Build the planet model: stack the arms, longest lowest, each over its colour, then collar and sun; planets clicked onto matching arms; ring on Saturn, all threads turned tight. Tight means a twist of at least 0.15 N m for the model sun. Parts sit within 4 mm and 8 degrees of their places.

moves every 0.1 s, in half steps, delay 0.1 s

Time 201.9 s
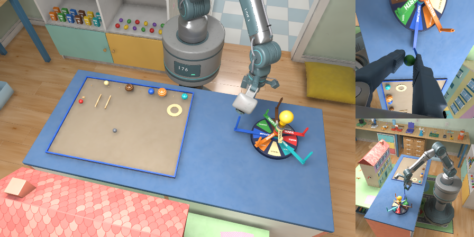C556 R562714404494599487462485409024e533597484

R586516516
R555530510
R527534506
R505524502
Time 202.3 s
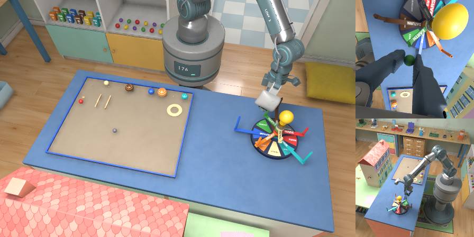C556 R580716406494599487462486408024e541600482

hold
hold
hold
hold
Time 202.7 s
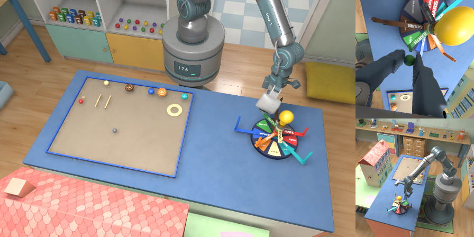C556 R581719407495599487462486408024e542602481

hold
R497500503
R495502502
hold
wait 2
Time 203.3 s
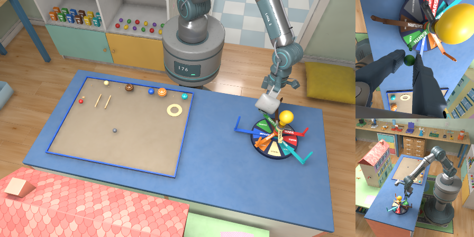C556 R580719407495599487462486408024e542601481

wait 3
R499500503
hold
R501500502
R512504497
R521510493
R518514492
R509516496
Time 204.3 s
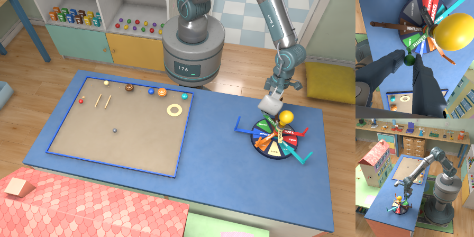C556 R583720405495599487462486408024e543603480

R502516499
R499514503
R499510503
R499506503
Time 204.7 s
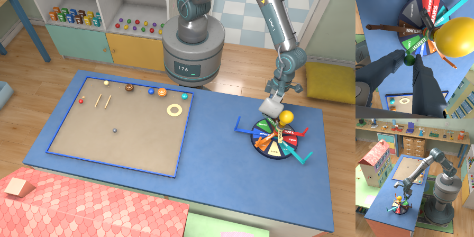C556 R584723405495599487462486408024e545605479

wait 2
R499504503
R499508503
R497512503
R497516503
R497520503
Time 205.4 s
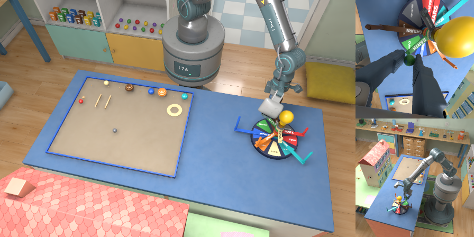C556 R584723405495599487462486408024e545605478

R497524503
R498528505500500500490
R496534506
R496538506501500502500
R501500502500500500500
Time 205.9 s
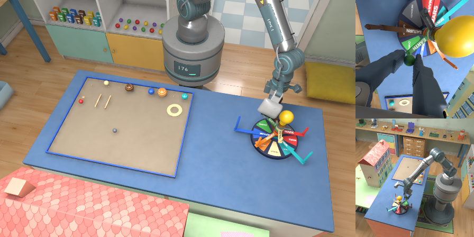C556 R584723405496599486462486408024e545605478

hold
R501500502500500500500
hold
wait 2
R499498503501500502500
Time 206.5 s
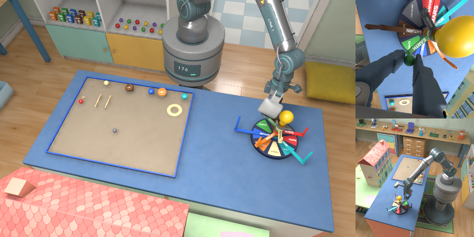C556 R584723405496599486462486408024e545605479

R499496503
hold
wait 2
R499498503502500499510
hold
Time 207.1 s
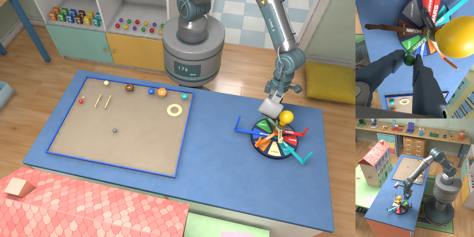C556 R584723405495599487463486408024e545605479

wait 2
R499502503
R498498501
R497496499
R497496499
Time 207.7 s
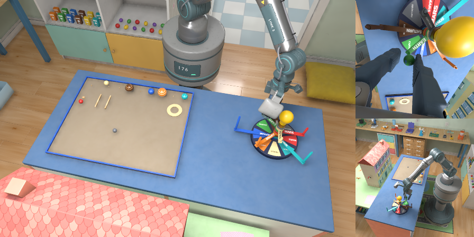C556 R584723405495599487463486408034e545605478

hold
R498500501
hold
R496496502
R493474503
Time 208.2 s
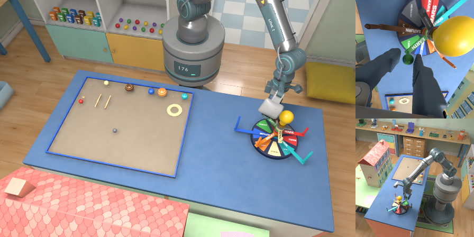C556 R584722404495599487462486408034e545605478

R481452506498502501500
R448448512498508501500
R415462516500512500500
R391484518500516500500
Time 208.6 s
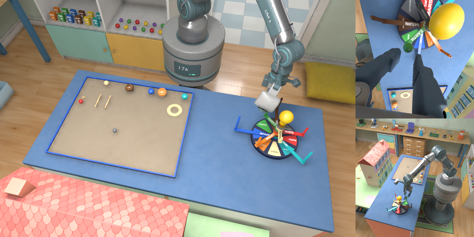C556 R577714406494599487459486410034e541600482

R385502520500516500500
R383514522501516502500
R383516521501516502500
R384516522499516503500
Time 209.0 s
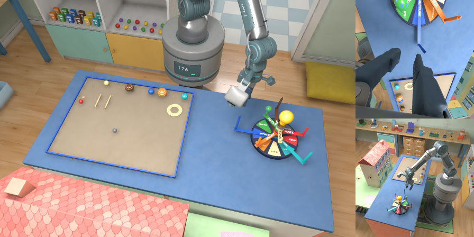C556 R553714409493599488449486415034e529594487

R383516522498516501500
R383516521498516501500
R382516523501516502500
R385516522501516502500
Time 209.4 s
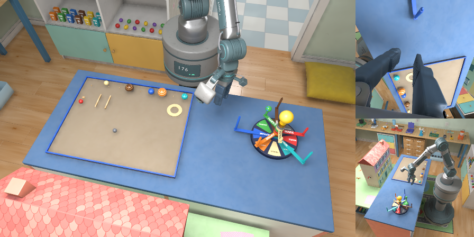C556 R529717413492599488440486421034e520591490

R383516522500518503500
R384516520500516503500
R383516519500516503497
R384516520500516503500
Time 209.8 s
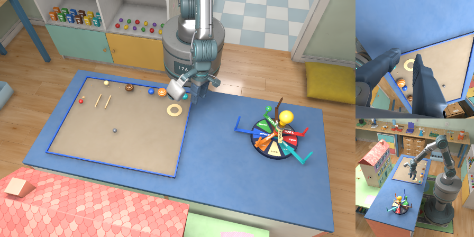C556 R505720417491599490431486429034e511590491

R382516520500516503500
R382516521499516501500
R384518520499516502500
R384516521500516503500
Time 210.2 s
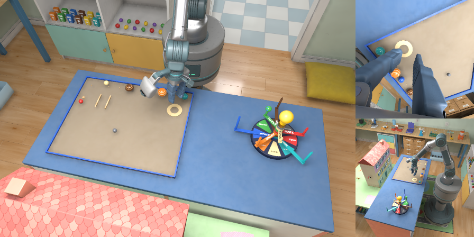C556 R481724421490599490423486437031e502590491

R384516518500516503500
R383516520500518503500
R384516519501518503500
R382516519501516503500
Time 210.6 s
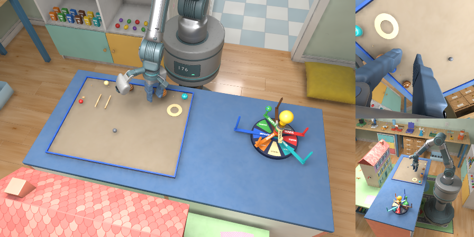C556 R457727426488599492416486447031e491592489

R383516519499516502500
R383516519499516502500
R384516518500516504500
R383518519501516503500
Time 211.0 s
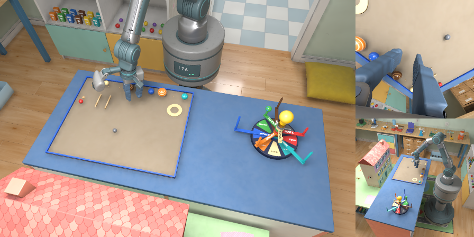C556 R434730429487599493411486457031e479596488

R383516519501516503500
R382516520499516502500
R384516520499516504500
R384516519499516502500
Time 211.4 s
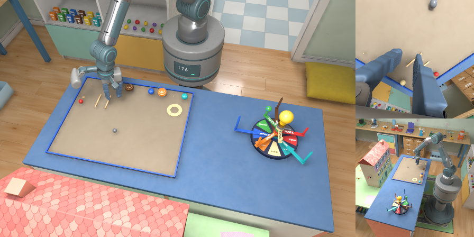C556 R406734434486599495406485469031e463604487

R384516518501516502500
R385516519501516502500
R387518518499516504497
R394522517499516504500
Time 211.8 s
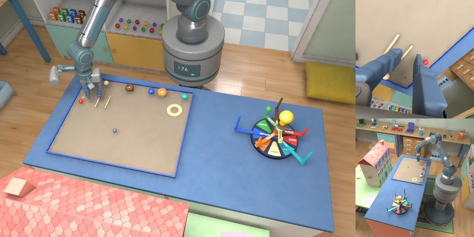C556 R386736437486599497404485478031e453611486

R408530516500514502500
R440536511500510502500
R467536506
R490522501
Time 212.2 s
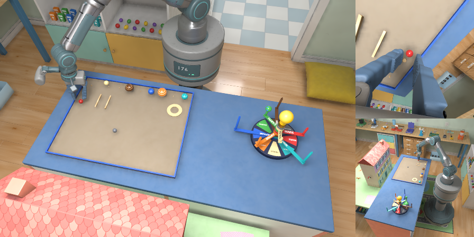C556 R369743440485599498402485487028e442622486

hold
hold
hold
hold
hold
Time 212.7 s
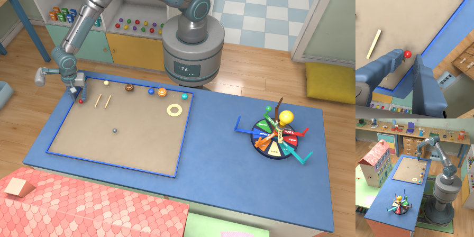C556 R368745440484599498402484487028e440624486

R504500500
R506500501
hold
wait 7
R502520502
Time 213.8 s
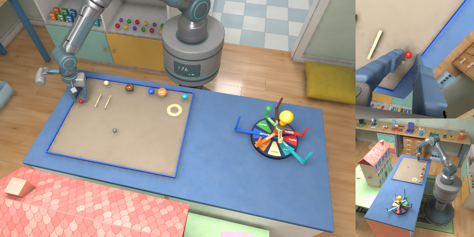C556 R368745440484599498402484487028e441624486

R504538502
R506544505
R506530503
R506516503
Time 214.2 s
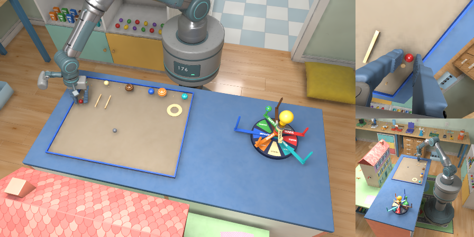C556 R369750440484599498402484487028e439627484

hold
hold
R502504500500500502485
hold
hold
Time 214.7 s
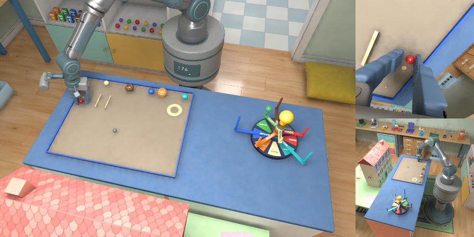C556 R369752441484599498402484487028e439628484

hold
hold
hold
hold
R500502500500500500490
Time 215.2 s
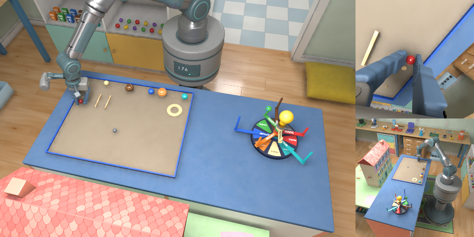C556 R369752441484599498402484487020e439627484

hold
hold
hold
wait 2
R518484498
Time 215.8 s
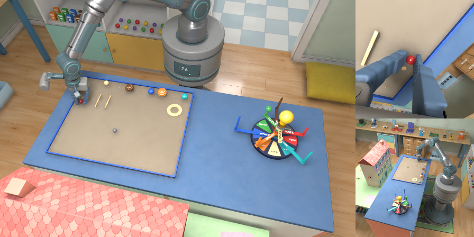C556 R369752441484599498402484487020e439627484

R539466492500496500500
R570456485500492500500
R595462480500488500500
R610470476500488500500
